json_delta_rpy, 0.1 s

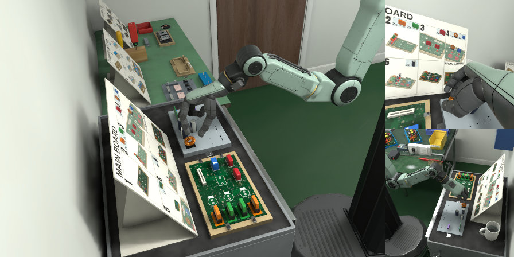R 657 135 86, 23 31 -92, 93 -34 11, 19, tips 20 37 149, 31 75 150, 8 75 150, -14 48 80. Camera 639 934 710, 2 -79 -61, -100 3 -8

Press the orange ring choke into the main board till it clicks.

{"arm": {"position": {"x": 1.0, "y": -1.8, "z": -0.6}, "rotation": {"roll": 0.8, "pitch": -0.4, "yaw": -4.0}, "grip": 0.16}}
